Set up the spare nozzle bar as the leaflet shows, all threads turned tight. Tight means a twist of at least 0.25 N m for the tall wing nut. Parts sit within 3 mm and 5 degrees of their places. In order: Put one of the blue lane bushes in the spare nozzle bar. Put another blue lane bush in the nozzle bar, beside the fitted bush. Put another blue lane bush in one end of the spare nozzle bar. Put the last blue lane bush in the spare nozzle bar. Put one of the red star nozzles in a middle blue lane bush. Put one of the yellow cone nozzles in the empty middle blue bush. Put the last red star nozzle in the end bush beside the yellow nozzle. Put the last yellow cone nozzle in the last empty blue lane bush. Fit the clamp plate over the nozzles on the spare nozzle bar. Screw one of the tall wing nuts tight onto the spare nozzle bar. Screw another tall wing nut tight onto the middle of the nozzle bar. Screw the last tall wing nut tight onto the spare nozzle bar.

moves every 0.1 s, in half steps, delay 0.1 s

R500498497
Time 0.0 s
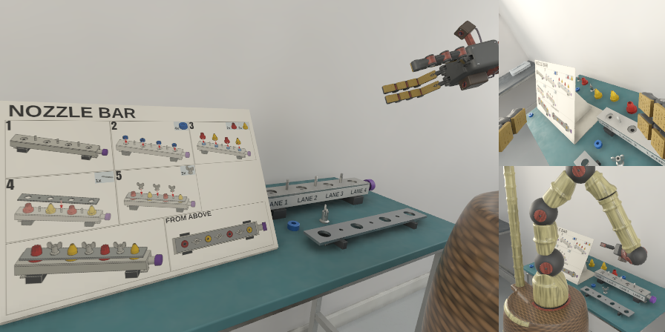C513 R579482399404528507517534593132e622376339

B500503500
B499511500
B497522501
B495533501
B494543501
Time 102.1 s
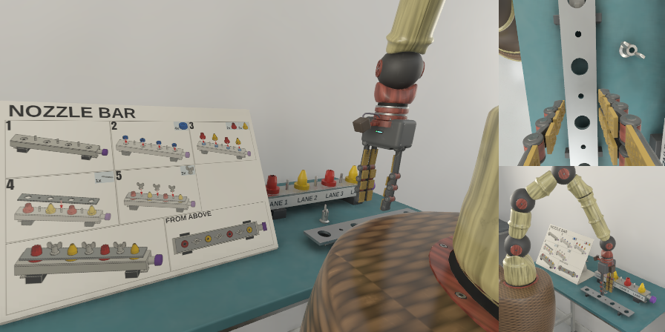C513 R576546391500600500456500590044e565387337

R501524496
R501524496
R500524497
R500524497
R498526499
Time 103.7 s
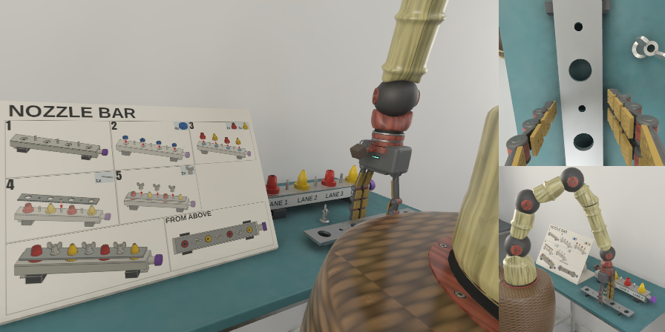C513 R576559391500600500456500590064e567396346

hold
hold
hold
hold
hold
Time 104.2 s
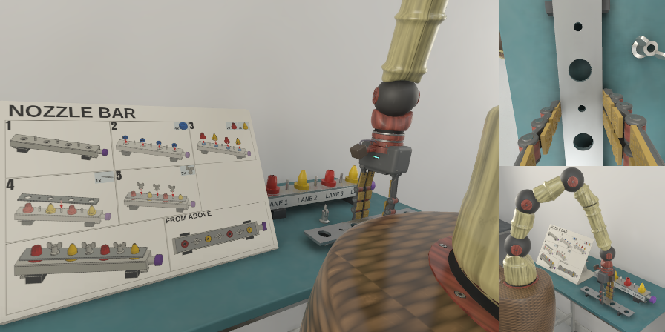C513 R576559391500600500456500590051e567396346

R497494498
R498474499
R497450500
R490424513
R479410524
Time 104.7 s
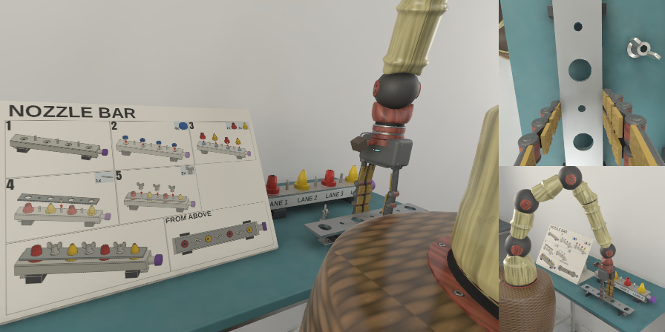C513 R576553391500600500456500590051e566393343

R466416547
R453430565
R447446573
R446448575
R446448572
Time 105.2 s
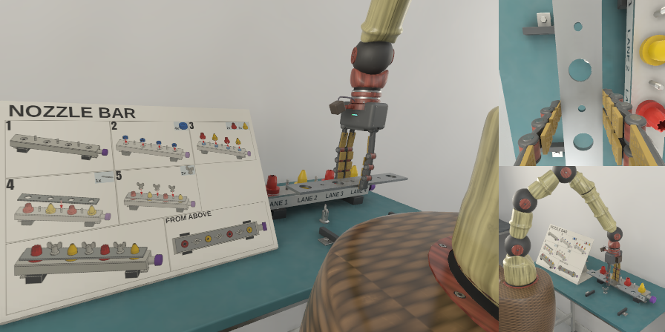C513 R566537406500600499456501590051e560387339

R446448572
R447458570
R449472567
R465500544
R481520521
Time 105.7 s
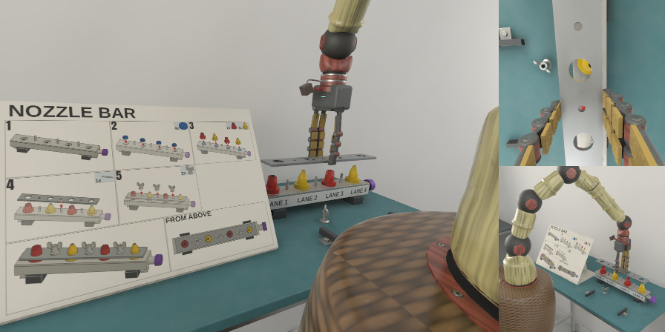C513 R551529425500600499456501590051e553390346

R494520501
hold
hold
hold
R500502497
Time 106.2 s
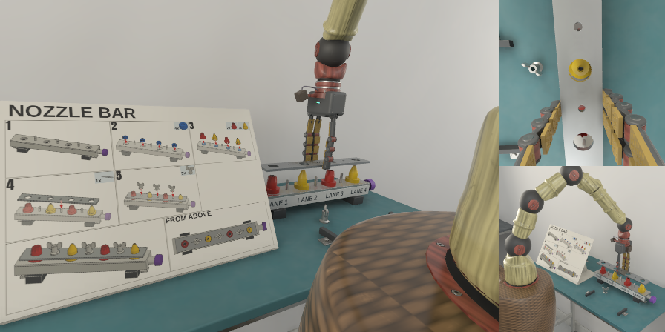C513 R551532425500600500456500590051e552392348

R501512498
R500518497
R498516499
R500514497
R501512496
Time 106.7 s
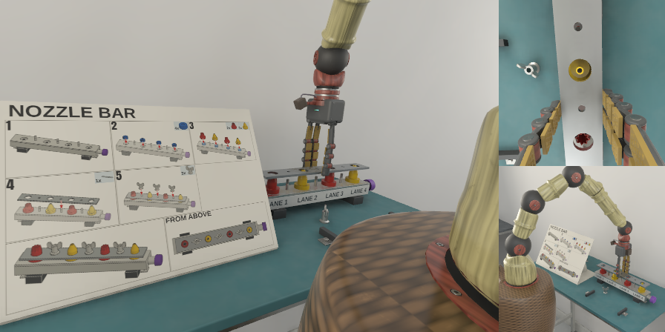C513 R551537426500600500456500590051e552394350

R500506497
R498500496
Re498502516
R500494497
hold
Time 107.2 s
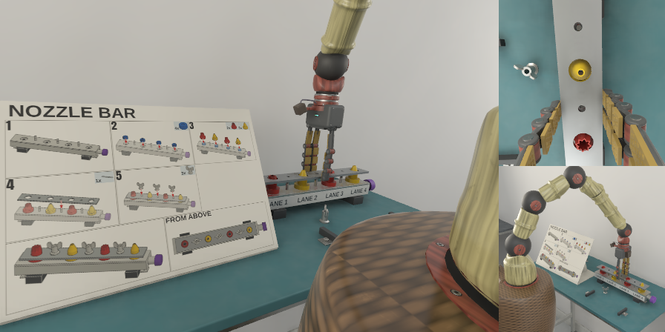C513 R551540426500600500456500590051e552395352

hold
R498492496
hold
hold
R499490494
hold
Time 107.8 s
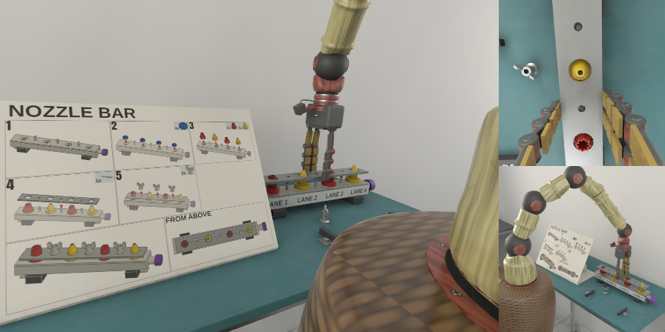C513 R551540426500600500456500590051e552395352

hold
hold
R498494499
R500496500
R498498499
R500500497
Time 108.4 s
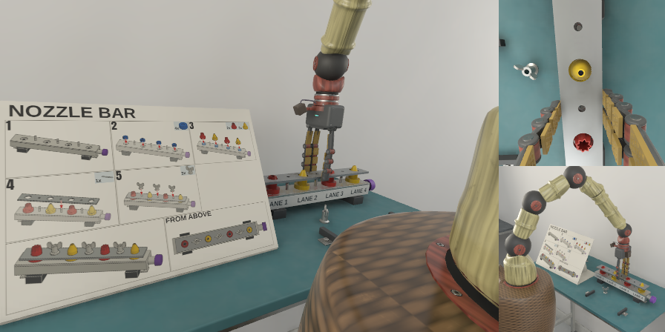C513 R551540425500600500456500590051e552395352

R500500497
R500500497
hold
hold
hold
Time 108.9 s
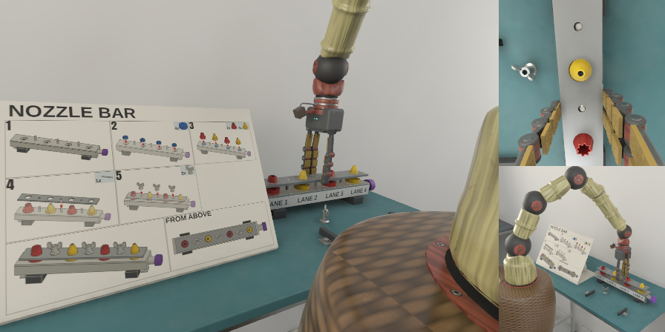C513 R551542425500600500456500590051e552396353

hold
hold
R500492500
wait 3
R500494497
R500496497
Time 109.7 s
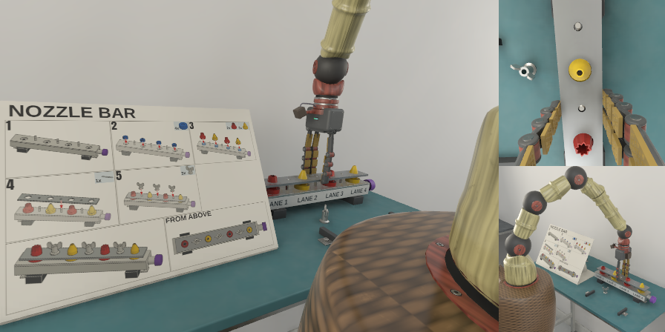C513 R551542426500600500456500590051e552397353

R500500497
R500502497
R500504497
R500506497
R500508497
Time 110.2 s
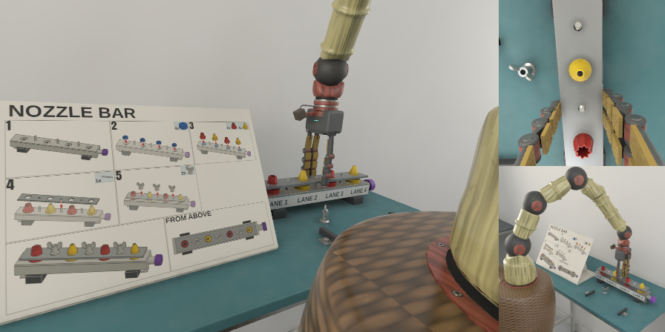C513 R551543426500600500456500590051e552397354

hold
hold
R500498497
R500488497
R500486497
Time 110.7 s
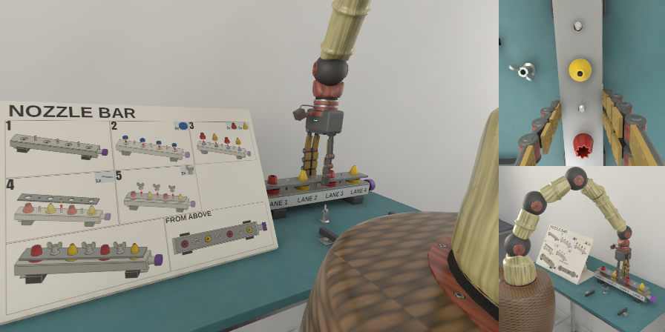C513 R551543426500600500456500590051e552398354

hold
R499492494
R500498497
R500504497
R498506499
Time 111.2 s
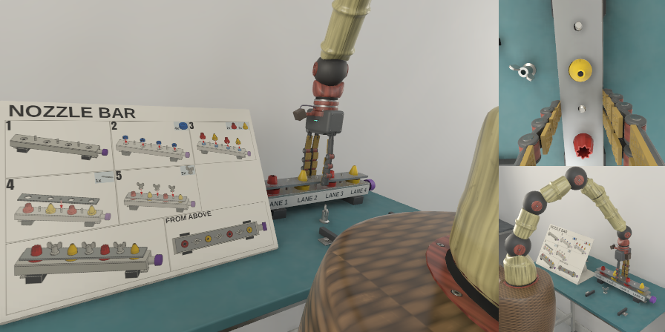C513 R551544426500600500456500590051e552397354

R500502497
hold
hold
R500498497500500500513
hold
hold
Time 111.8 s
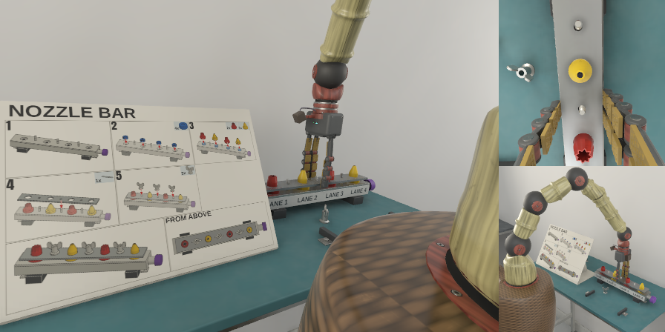C513 R551545426500600500456500590052e552398355

hold
hold
hold
R500484497
R500458497
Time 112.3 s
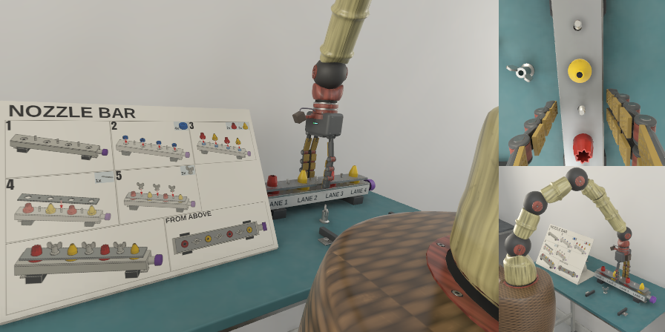C513 R551545426500600500456500590064e552398355

R485432496500494500500
R462422490500484500500
R436434485500472500500
R420458482500464500500
R413476484500462500500
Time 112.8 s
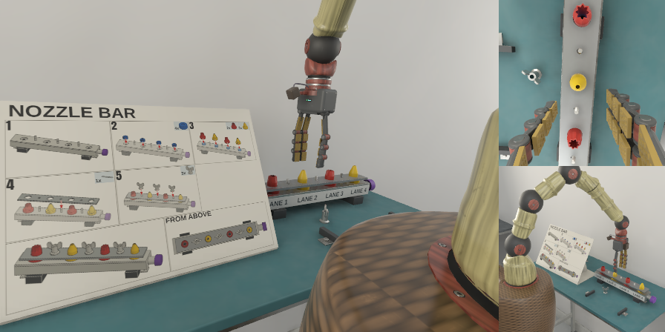C513 R540529423500600500441500580064e547390346

R414488483500462500500
R416490484500460500500
R416492484499460502500
R416492484499462502500
R416496484499462502500
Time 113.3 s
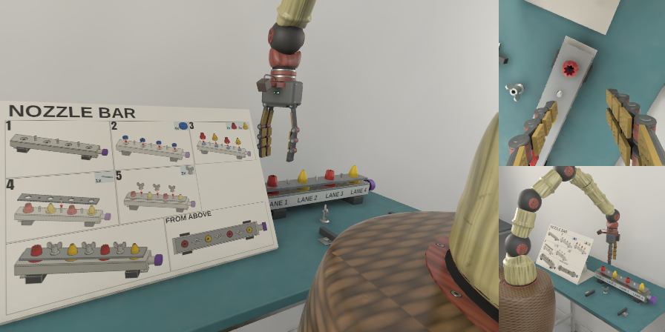C513 R517527420501600500416501555064e537389343

R416498484500460500500
R417500485502460501500
R418500484500462503500
R420500485499462502500
R420500485499462502500
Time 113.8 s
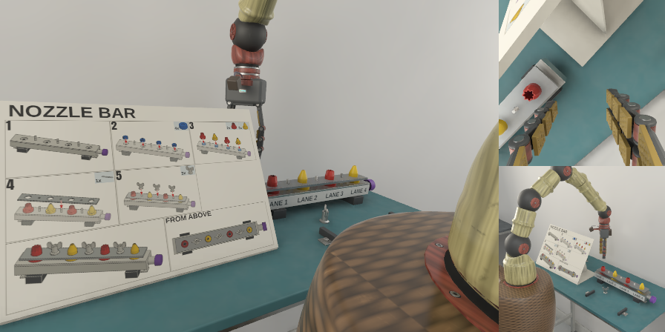C513 R497528416501600500403500525064e528390342

R421502483499462502500
R422502482500460503500
R422502482502460501500
R424502480502462501500
R422504479499462502500
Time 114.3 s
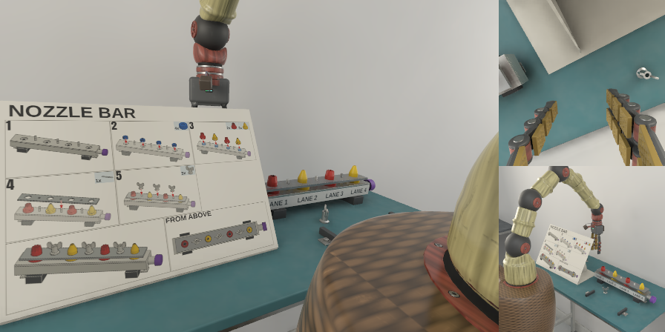C513 R475529412501600500401501490064e518393342

R424504480499462502500
R422504482499460502500
R424504480502460501500
R425506479502462501500
R425506479499462502500
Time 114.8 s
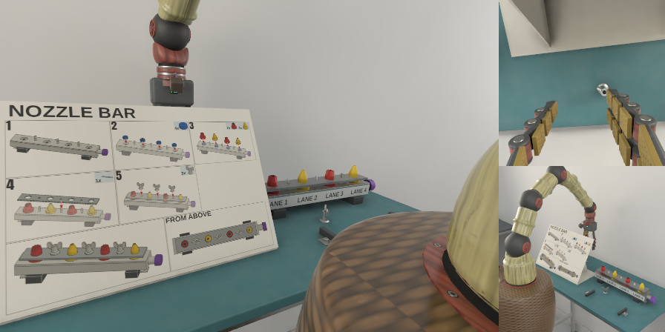C513 R454531408501600500410501455064e507398341

R425506479499462502500
R424506480500462503500
R425508479502460501500
R425508479500460500500
R425508479499462502500
